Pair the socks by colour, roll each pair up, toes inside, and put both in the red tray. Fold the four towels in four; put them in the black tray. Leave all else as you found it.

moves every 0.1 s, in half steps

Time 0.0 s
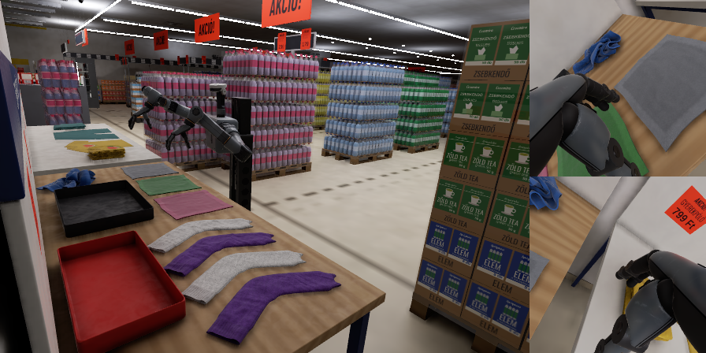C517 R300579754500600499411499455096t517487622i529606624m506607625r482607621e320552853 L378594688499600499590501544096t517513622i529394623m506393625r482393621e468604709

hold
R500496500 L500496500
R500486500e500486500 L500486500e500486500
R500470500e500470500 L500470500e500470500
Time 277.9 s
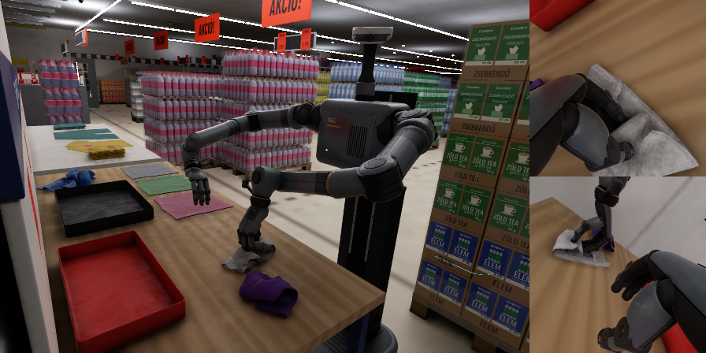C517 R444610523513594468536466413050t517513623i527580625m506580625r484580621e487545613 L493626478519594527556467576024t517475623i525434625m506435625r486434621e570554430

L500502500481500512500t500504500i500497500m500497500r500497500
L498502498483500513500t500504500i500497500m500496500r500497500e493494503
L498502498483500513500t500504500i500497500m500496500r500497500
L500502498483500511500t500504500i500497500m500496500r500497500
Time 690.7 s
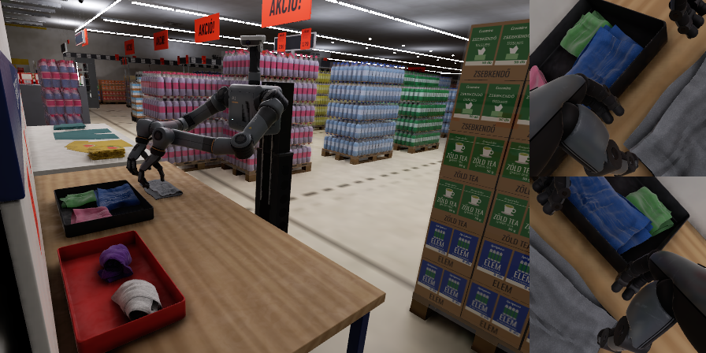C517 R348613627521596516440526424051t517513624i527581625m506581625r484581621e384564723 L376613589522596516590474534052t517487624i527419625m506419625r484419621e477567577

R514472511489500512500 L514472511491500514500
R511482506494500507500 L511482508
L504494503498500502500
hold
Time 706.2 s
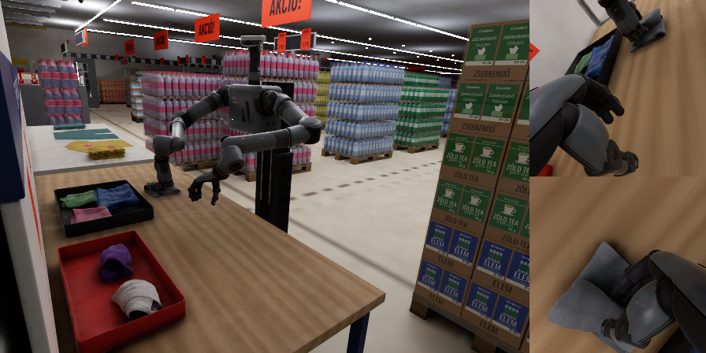C517 R378622609454564561538577448029t517524624i526569625m506570625r485569621e387555678 L444611533487599505591514460052t517487624i527419625m506419625r484419621e545546563

R500496502498500498500t500494500i501506500m500506500r499507500
R498496502t500499500i500501500m500501500r500501500
R497496504498500498500t500494500i501506500m500506500r499506500
R497496504496500497500t500499500i500501500m500501500r500501500
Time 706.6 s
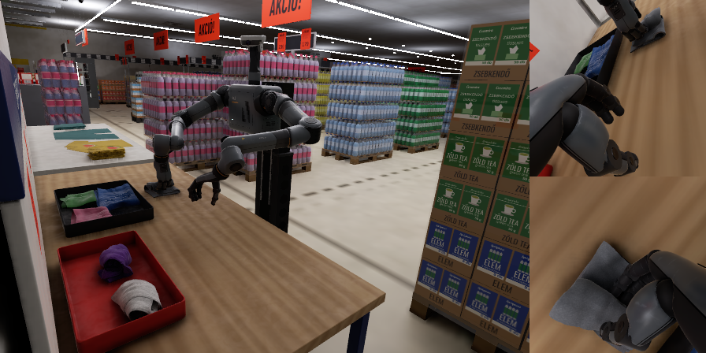C517 R377621610455566560540575447037t517520624i526574625m506574625r485574621e386555679 L444611533487599505591514460052t517487624i527419625m506419625r484419621e545546563

R500494502496500497500t500493500i501507500m500507500r499507500
R500494502496500497500t500499500i500501500m500501500r500501500
R500496502495500497500t500494500i501506500m500506500r499506500
R498496502t500492500i501508500m500508500r499508500
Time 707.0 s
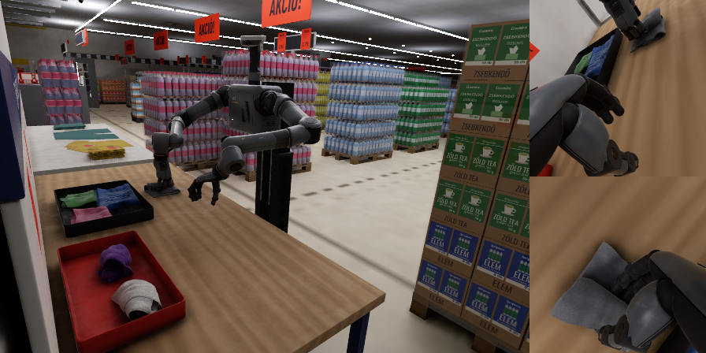C517 R377620610457569558541572445046t517516624i526578625m506579625r485579621e385555681 L444611533487599505591514460052t517487624i527419625m506419625r484419621e545546563

hold
hold
hold
R500500500498500500500
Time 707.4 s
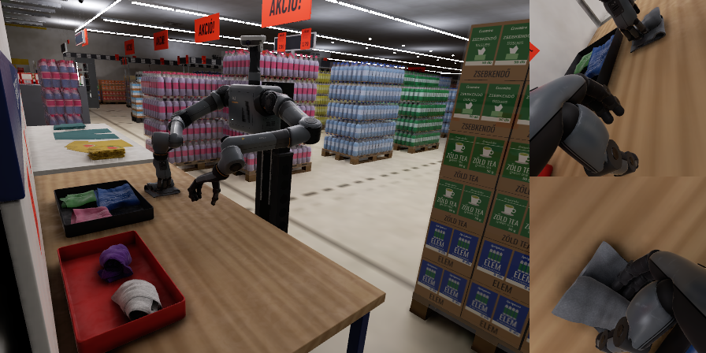C517 R377620610457569558541572445059t517509624i527585625m506585625r484585621e385555681 L444611533487599505591514460052t517487624i527419625m506419625r484419621e545546563

hold
hold
R496500507489500492500t500498500i500501500m500501500r500501500
R494500511477500483500i500502500m500502500r500502500
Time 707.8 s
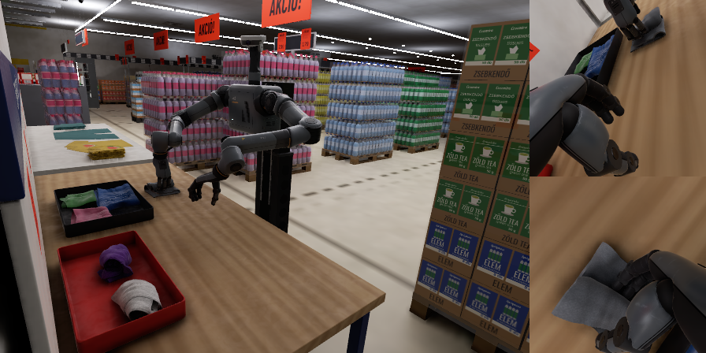C517 R377620610460574553544567440060t517508624i527585625m506585625r484586621e384556684 L444611533487599505591514460052t517487624i527419625m506419625r484419621e545546563

R491500514474500478500t500497500i500502500m500502500r500502500
R491500514474502478500i500502500m500502500r500502500e484504558
R492502511475502481500t500497500i500502500m500502500r500502500
R492502509475500483500t500499500
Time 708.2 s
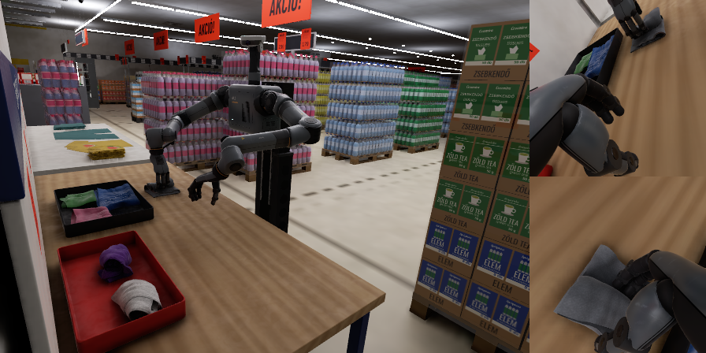C517 R375621613472589537553546429066t517506624i527588625m506588625r484588621e380557697 L444611533487599505591514460052t517487624i527419625m506419625r484419621e545546563

R494504509475500481500t500499500
R496504509473500480500m500500499r500499500
R496506507471500480500r500500499
R494508507471500480500i500501500r500499500
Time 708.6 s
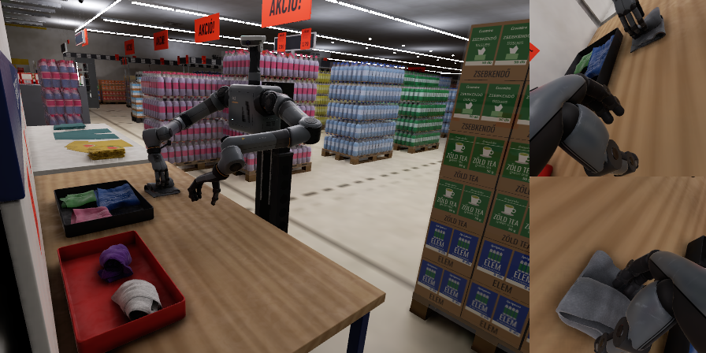C517 R375622613486598518558522422066t517505624i527588625m506588624r484588621e381560708 L444611533487599505591514460052t517487624i527419625m506419625r484419621e545546563

R494508507475500481500t500504500i500498500m500499500r500495500
R497508505479502483500t500501500i500499500r500499500
R497506504482502486500t500504500i500498500m500498500
R498504502488500491500t500500499m500499501
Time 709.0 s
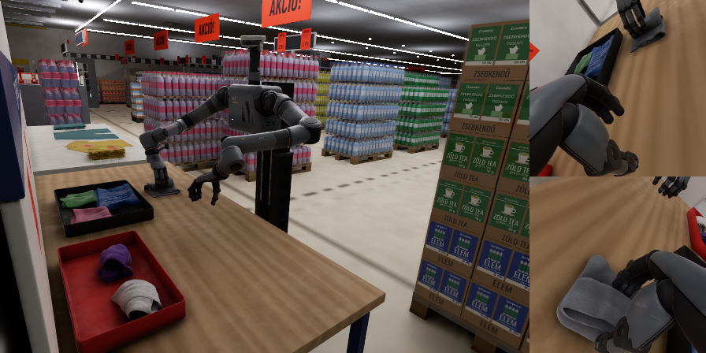C517 R374623614498600502559503420063t517508624i527587625m506587624r484586621e383564715 L444611533487599505591514460052t517487624i527419625m506419625r484419621e545546563

R503500495493500494500t500503500i500499500m500499500
R511498486t500499500i500501500r500499500
R517496477i500499500
R520496473498500500500t500499500
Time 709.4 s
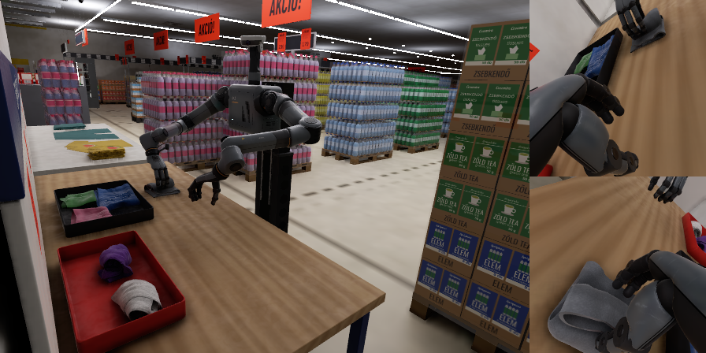C517 R377623610500600500559500420062t517508624i527586625m506586624r484586621e383565713 L444611533487599505591514460052t517487624i527419625m506419625r484419621e545546563

R519496475
R519494477
R519494477
R517494475r500499500
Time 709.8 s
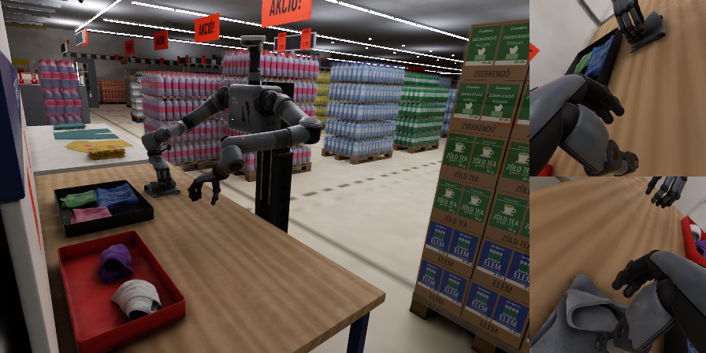C517 R381622605500600500560500420062t517508624i527586625m506586624r484586621e384565709 L444611533487599505591514460052t517487624i527419625m506419625r484419621e545546563

R517496475t500505500i500498500m500499500r500495500
R519496477t500501500i500499500r500499500
R517498477r500501500
R517498477498500500500
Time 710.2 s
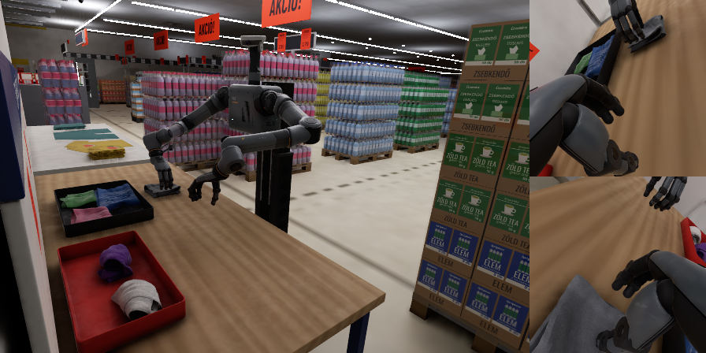C517 R385621599500600499560500420059t517509624i527585625m506585624r484584621e385566705 L444611533487599505591514460052t517487624i527419625m506419625r484419621e545546563

R517498477496500497500
R517500477496500497500
R519500475495500497500
R517498477495500497500
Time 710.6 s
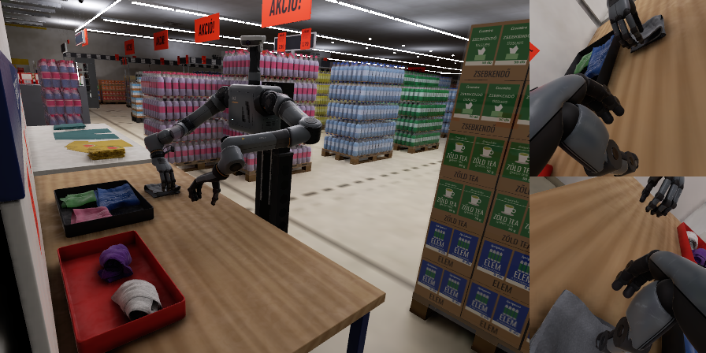C517 R389621594502600496559496420059t517509624i527585625m506585624r484585621e386567701 L444611533487599505591514460052t517487624i527419625m506419625r484419621e545546563

R517498477496500497500
R517498477496500497500
R517496477495500497500
R517496479495500497500
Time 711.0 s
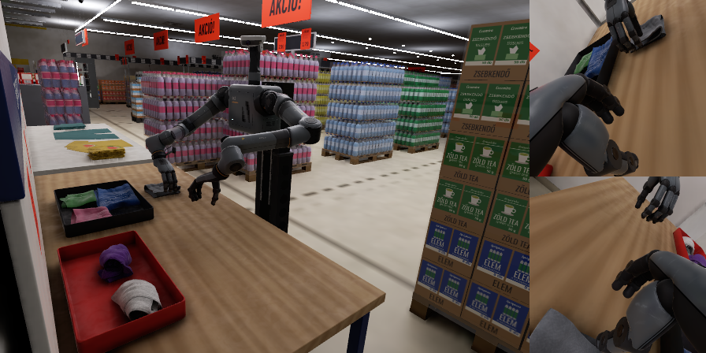C517 R393621589505600493559492420059t517509624i527585625m506585624r484585621e387568698 L444611533487599505591514460052t517487624i527419625m506419625r484419621e545546563

R511498486
hold
hold
hold
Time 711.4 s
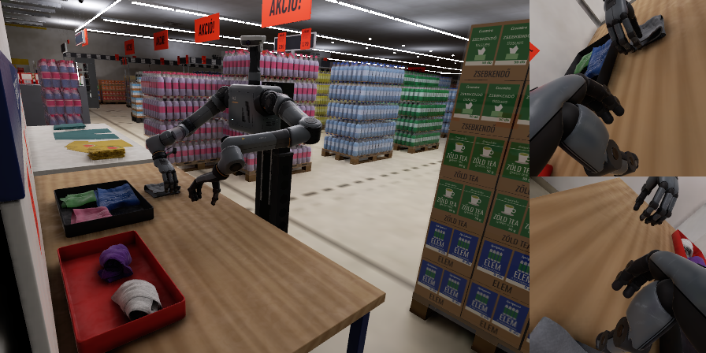C517 R394621588505600493559491420059t517509624i527585625m506585624r484585621e388568696 L444611533487599505591514460052t517487624i527419625m506419625r484419621e545546563

R494482509498500498500r500499500
R488466518496498497500
R483466525t500501500i500499500m500499500
R480474529498500498500m500498500r500499500
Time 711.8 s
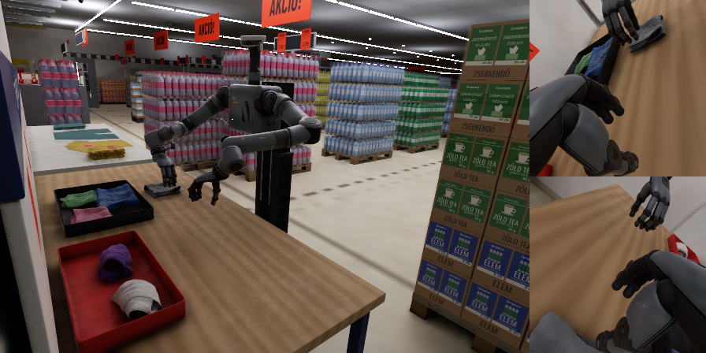C517 R391614592506599491560489421059t517509624i527584625m506585624r484585621e386567700 L444611533487599505591514460052t517487624i527419625m506419625r484419621e545546563

R477484534496500497500t500504500i500498500m500499500
R469494541496498497500t500501500m500498500r500498500
R463498550t500504500i500498500m500499500
R458498553498500498500t500501500m500498500e491488545
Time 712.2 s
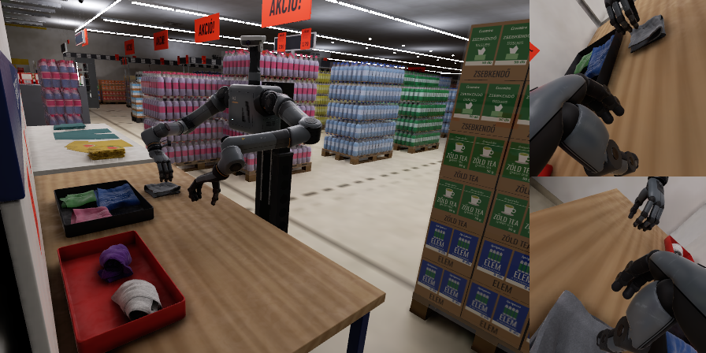C517 R384613601508599489560486421054t517512624i527582625m506583624r484583621e385566709 L444611533487599505591514460052t517487624i527419625m506419625r484419621e545546563

R460498553498500498500t500503500m500499500
R464500548498498498500t500499500
R469504541
R472506535r500499500
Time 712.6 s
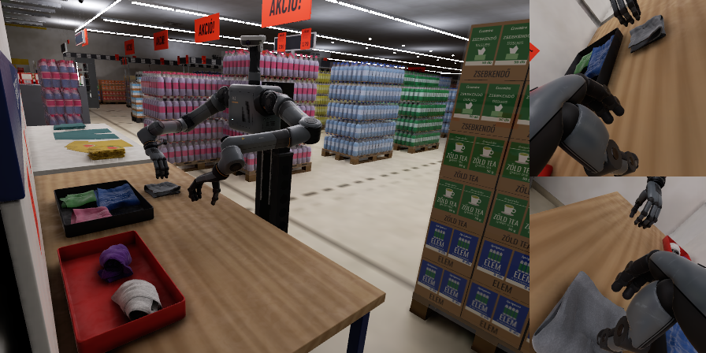C517 R376613611509599487561484422053t517512624i527582625m506582624r484583621e384564717 L444611533487599505591514460052t517487624i527419625m506419625r484419621e545546563

R475510532500500498500
R476514528
R480518527498500500500
R483518521
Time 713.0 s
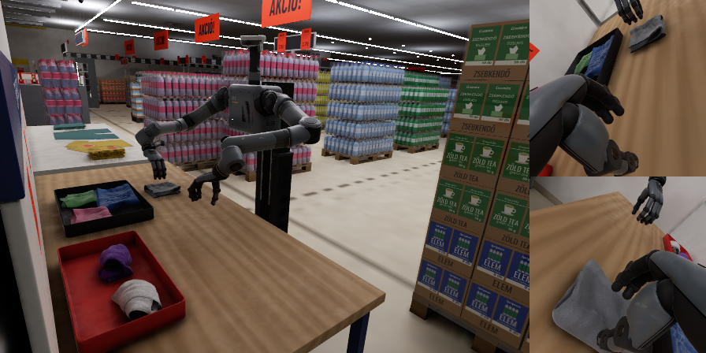C517 R372616617510599486561483422054t517512624i527582625m506582624r484582621e384565721 L444611533487599505591514460052t517487624i527419625m506419625r484419621e545546563

R489512512
hold
hold
hold
R502510500
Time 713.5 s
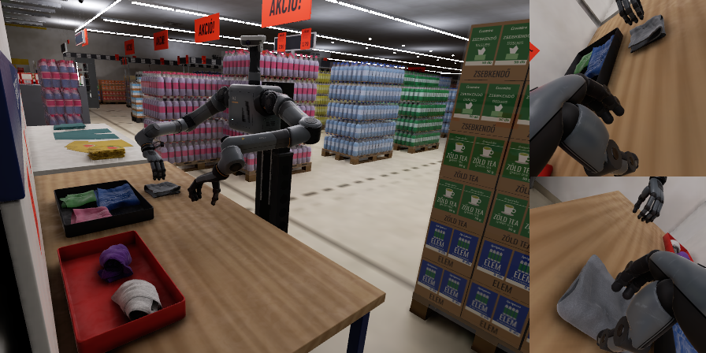C517 R371618618510599486561483422054t517512624i527582625m506582624r484582621e385565722 L444611533487599505591514460052t517487624i527419625m506419625r484419621e545546563

R502522502
R502526502
R502526502502500500500
R502526502
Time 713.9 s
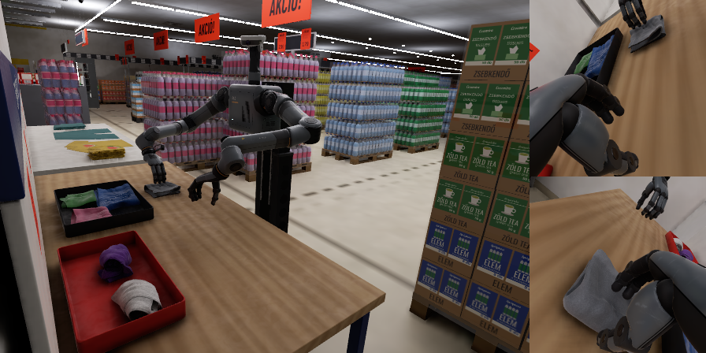C517 R371623618510599487561483422054t517512624i527582625m506582624r484582621e386566721 L444611533487599505591514460052t517487624i527419625m506419625r484419621e545546563

R502524500t500501500
R502524500m500499500
R502524502
R500514502
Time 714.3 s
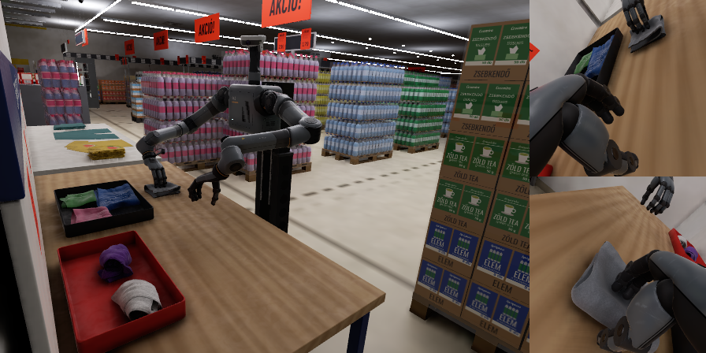C517 R371628619510599487561484422053t517512624i527582625m506582624r484582621e387568720 L444611533487599505591514460052t517487624i527419625m506419625r484419621e545546563

hold
R500500500i500499500
hold
Rt500502500i500497500m500497500r500497500
Rt500503500i500498500m500499500r501494500
R502500498t500508500i500496500m500498500
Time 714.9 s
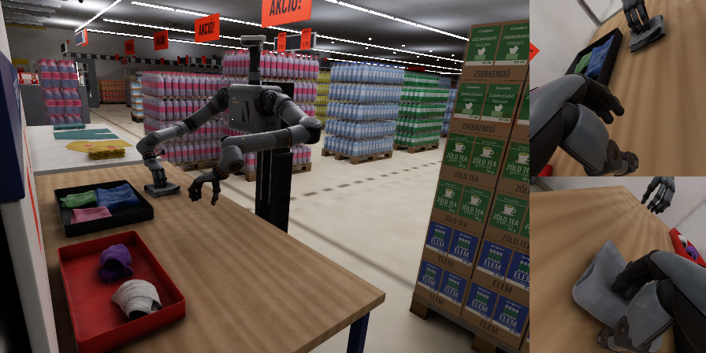C517 R371629619510599487561484422050t517514624i527580625m506580624r484580621e387568720 L444611533487599505591514460052t517487624i527419625m506419625r484419621e545546563

R503500496t500503500i500496500m500496500r500497500
R503500495t500503500i500497500m500499500r500497500
R503500496i500498500m500499500
R503500496t500504500i499494500m500496500r500495500
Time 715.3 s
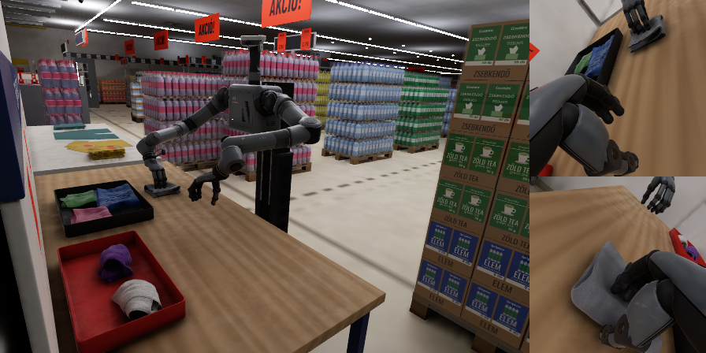C517 R372629618510599487561484422043t517518624i526577625m506578624r485575621e387569719 L444611533487599505591514460052t517487624i527419625m506419625r484419621e545546563

R503498496504500503500
R503496495505500505500t500504500i499494500m500496501r500495500
R503498495507500506500t500504500i500495500m500496501
R503498496507500506500t500504500i499494500m500495500r500495500
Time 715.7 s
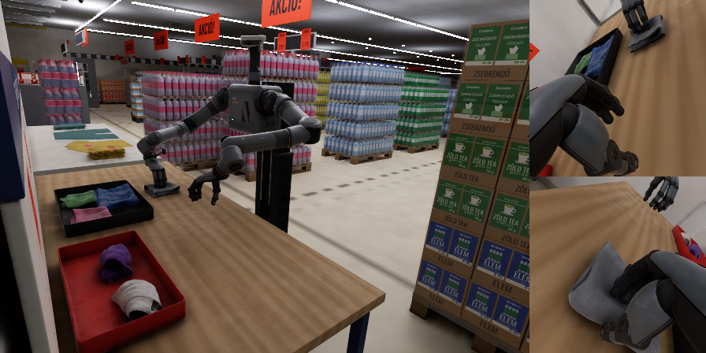C517 R372628617507599491561488422034t517522624i526571625m506573625r485570621e386568718 L444611533487599505591514460052t517487624i527419625m506419625r484419621e545546563

R505498497507500506500t500504500m500494500
R503498496505500505500t500505500m500494500
R500498498504500503500t500506499i500495499m500498500r500495500
R500500500t501512497i499491498m500496499r501494500
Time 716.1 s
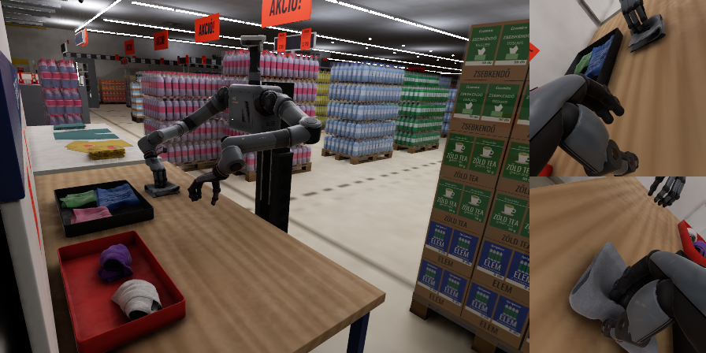C517 R373627616504600494561493421024t517526624i525567625m506568625r486566621e386567717 L444611533487599505591514460052t517487624i527419625m506419625r484419621e545546563

Rt501515496i499490497m500496498
Ri499492498r500496500
Rt501509498i500494499m500496499
Rt501508498i499494498r500498500
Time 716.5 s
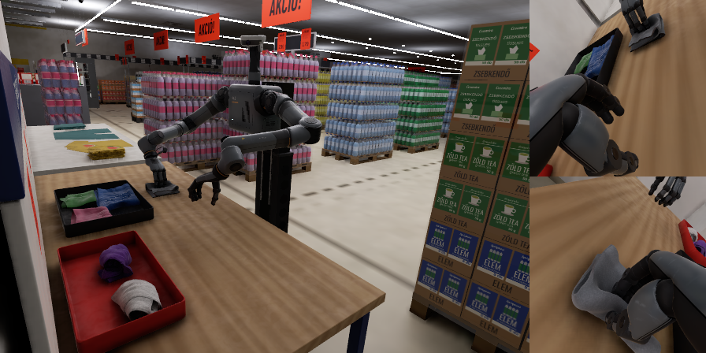C517 R373627616504600495561493421010t517536622i525561624m506564624r486561621e386567717 L444611533487599505591514460052t517487624i527419625m506419625r484419621e545546563

Ri499493498r500498500
Rt501509497i499492498m500496499r500497500
hold
hold
Rt501510497m500497499r500498499
Ri499492497
Rm500497499
Rr500498500
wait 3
R500494498498500498500m500497499
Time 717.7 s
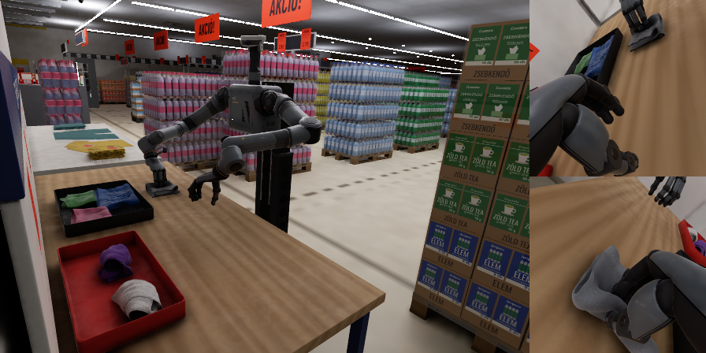C517 R373627616504600495561493421008t517536622i525560624m506562624r487557621e386567717 L444611533487599505591514460052t517487624i527419625m506419625r484419621e545546563

R503486496496500497500
R503482495495500497500
R506480493495500497500
R506476491495500495500
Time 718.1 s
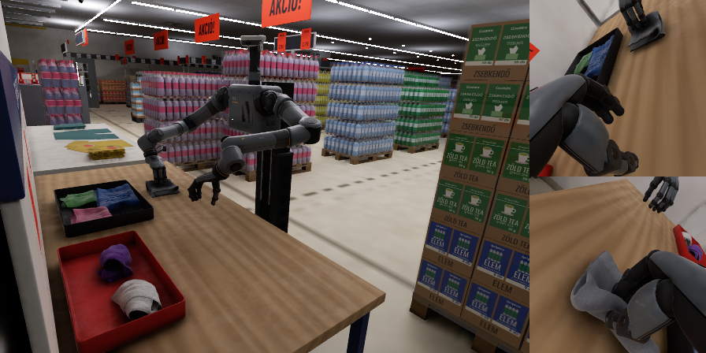C517 R374624615506599491561489422008t517536622i525560624m506562624r487557621e386567718 L444611533487599505591514460052t517487624i527419625m506419625r484419621e545546563

R506474489495500495500
R507472487493498494500
R509470486493498494500m500497499
R509466486493500494500e494492499
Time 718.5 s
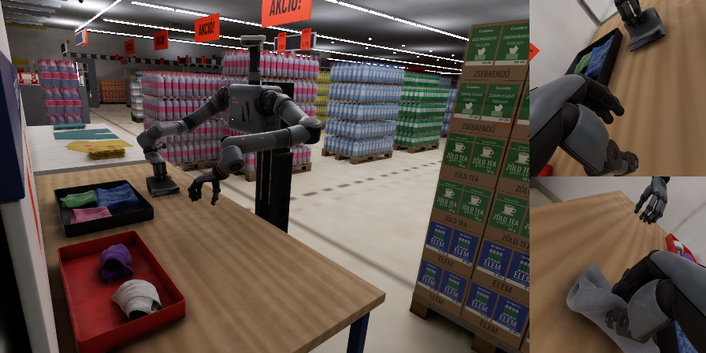C517 R376618612510599487561483423008t517537622i525560624m506562624r487557621e385566717 L444611533487599505591514460052t517487624i527419625m506419625r484419621e545546563

R510462484491500494500
R512458480491500492500
R515454475489500492500
R514450472489500492500
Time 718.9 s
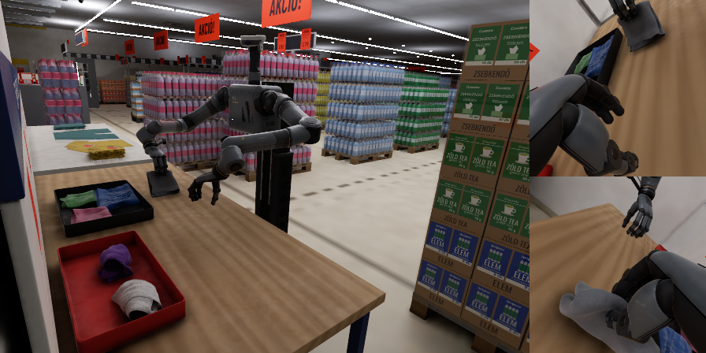C517 R378609607515597480560475424008t517537622i525560624m506562624r487557621e384565717 L444611533487599505591514460052t517487624i527419625m506419625r484419621e545546563

R516450471489500492500
R517452469491500492500
R517456469491500492500
R515460466491500494500
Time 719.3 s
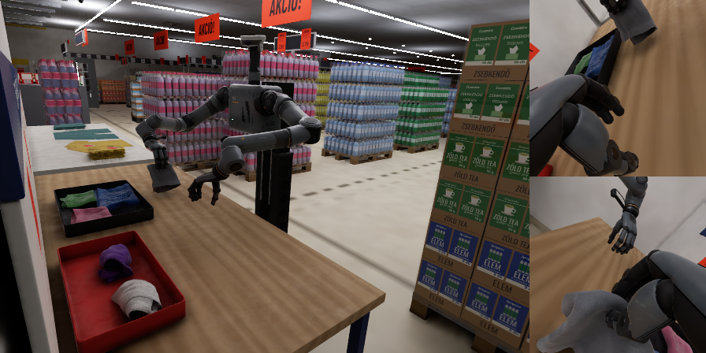C517 R382598601521594474558466426007t517537622i525560624m506562624r487557621e384565713 L444611533487599505591514460052t517487624i527419625m506419625r484419621e545546563

R516464464493500494500
R516466460493500494500
R515468458493500496500
R515468456495500497500
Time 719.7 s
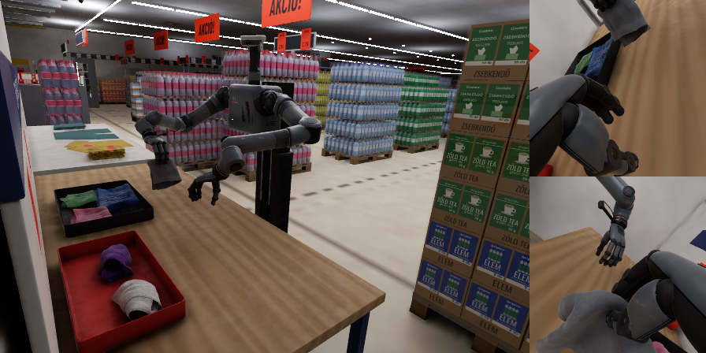C517 R386590592524592469557460428007t517537622i525560624m506562624r487557621e384565707 L444611533487599505591514460052t517487624i527419625m506419625r484419621e545546563

R516470454495502495500
R516472452495502497500
R518474455495500497500
R510484471
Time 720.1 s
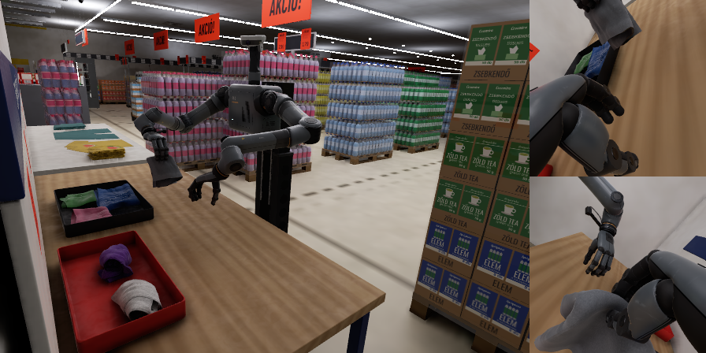C517 R389584581527590466556456429007t517537622i525560624m506562624r487557621e384563698 L444611533487599505591514460052t517487624i527419625m506419625r484419621e545546563

hold
hold
hold
hold
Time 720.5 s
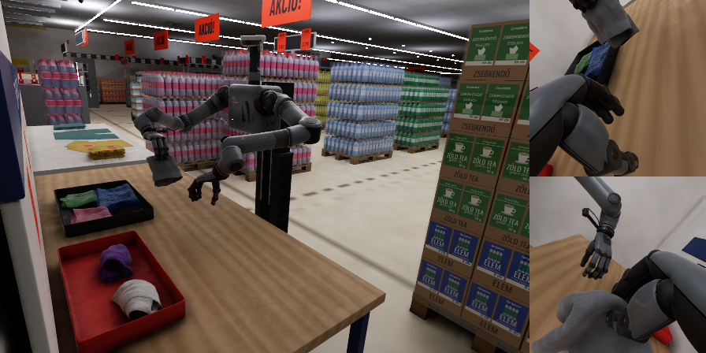C517 R390583580527590465555456429007t517537622i525560624m506562624r487557621e384563697 L444611533487599505591514460052t517487624i527419625m506419625r484419621e545546563

hold
hold
hold
hold
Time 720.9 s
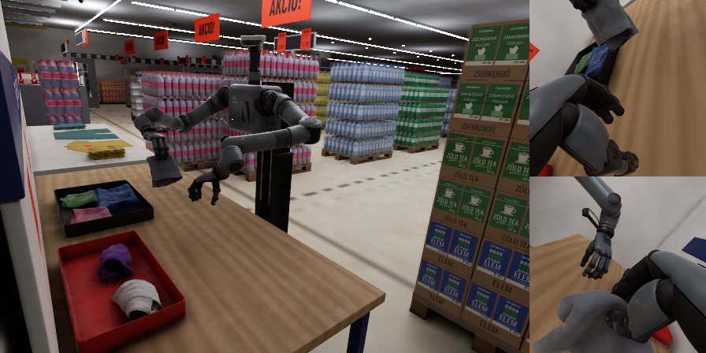C517 R390583580527590465555456429007t517537622i525560624m506562624r487557621e384563697 L444611533487599505591514460052t517487624i527419625m506419625r484419621e545546563

hold
hold
hold
hold
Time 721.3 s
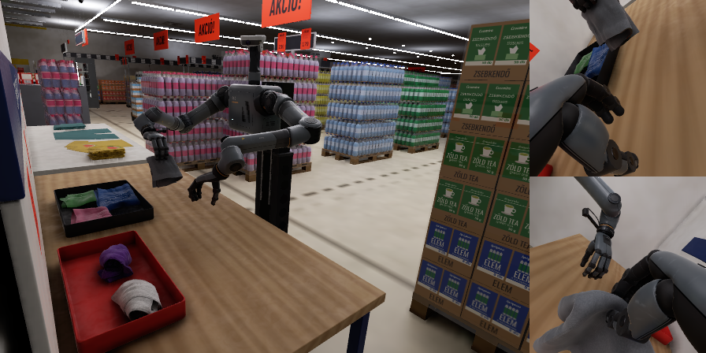C517 R390583580527590465555456429007t517537622i525560624m506562624r487557621e384563697 L444611533487599505591514460052t517487624i527419625m506419625r484419621e545546563

hold
hold
hold
hold
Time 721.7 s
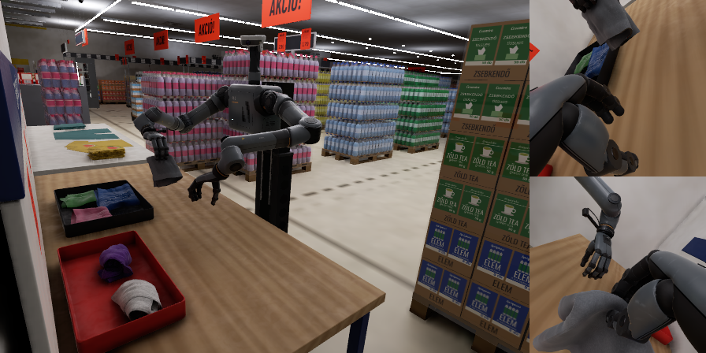C517 R390583580527590465555456429007t517537622i525560624m506562624r487557621e384563697 L444611533487599505591514460052t517487624i527419625m506419625r484419621e545546563

hold
hold
hold
hold
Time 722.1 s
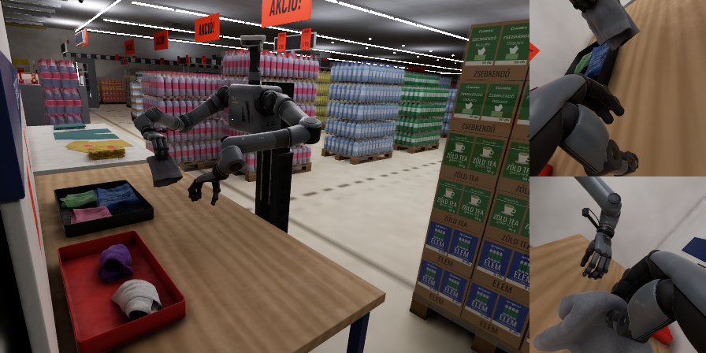C517 R390583580527590465555456429007t517537622i525560624m506562624r487557621e384563697 L444611533487599505591514460052t517487624i527419625m506419625r484419621e545546563

hold
hold
hold
hold
